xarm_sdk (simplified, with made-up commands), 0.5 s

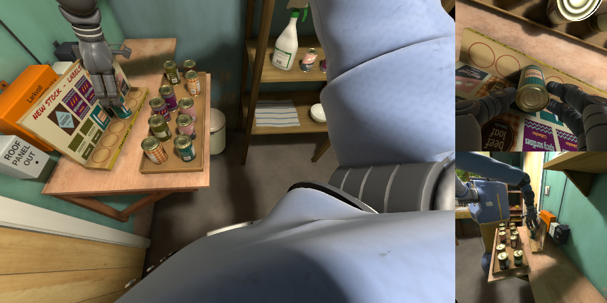R 708 114 112, 2 21 -98, -99 14 1, 44, tips 0 -33 176, 15 33 177, -15 34 178. Base. Camera 120 -32 500, 49 -23 -84, -42 -91 0
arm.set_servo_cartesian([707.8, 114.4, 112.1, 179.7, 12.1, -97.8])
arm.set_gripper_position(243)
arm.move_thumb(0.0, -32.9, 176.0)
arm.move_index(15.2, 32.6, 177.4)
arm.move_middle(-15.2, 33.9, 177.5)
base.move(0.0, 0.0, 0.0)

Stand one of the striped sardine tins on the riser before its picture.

arm.set_servo_cartesian([708.0, 114.4, 106.9, 179.6, 12.1, -98.1])
arm.set_gripper_position(272)
arm.move_thumb(0.0, -36.0, 176.2)
arm.move_index(15.2, 36.0, 177.6)
arm.move_middle(-15.2, 37.3, 177.8)
base.move(0.0, -0.1, 0.0)
